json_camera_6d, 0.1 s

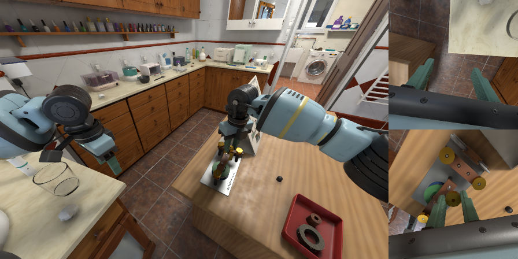R 145 71 515, 0 80 60, 92 -23 31, 27. L -268 111 408, 0 79 61, -87 -30 40, 69. Base. Head 9 37. Camera 486, 0 -80 -60
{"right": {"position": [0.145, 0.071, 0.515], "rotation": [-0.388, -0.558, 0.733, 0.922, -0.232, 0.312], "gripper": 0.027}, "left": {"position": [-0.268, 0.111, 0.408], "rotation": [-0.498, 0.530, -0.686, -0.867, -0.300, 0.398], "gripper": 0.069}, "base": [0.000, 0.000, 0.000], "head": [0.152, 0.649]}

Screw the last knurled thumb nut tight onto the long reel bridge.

{"right": {"position": [0.136, 0.076, 0.521], "rotation": [-0.490, -0.528, 0.693, 0.872, -0.293, 0.393], "gripper": 0.017}, "left": {"position": [-0.268, 0.111, 0.408], "rotation": [-0.498, 0.530, -0.687, -0.867, -0.300, 0.398], "gripper": 0.069}, "base": [0.000, 0.000, 0.000], "head": [0.152, 0.649]}
